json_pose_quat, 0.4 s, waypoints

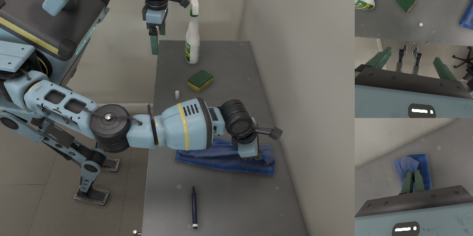R 790 -260 55, 47 12 -87, 3 -99 -12, 7. L 432 23 238, 0 0 -100, 0 -100 0, 110. Camera 614 -766 753, -10 66 -75, 99 15 1
{"right": {"position": [0.790, -0.260, 0.055], "rotation": [0.064, -0.968, -0.001, -0.243], "gripper": 0.007}, "left": {"position": [0.432, 0.023, 0.238], "rotation": [0.000, 1.000, 0.001, 0.000], "gripper": 0.110}}

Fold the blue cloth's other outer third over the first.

{"right": {"position": [0.782, -0.264, 0.032], "rotation": [0.079, -0.966, 0.016, -0.244], "gripper": 0.008}}
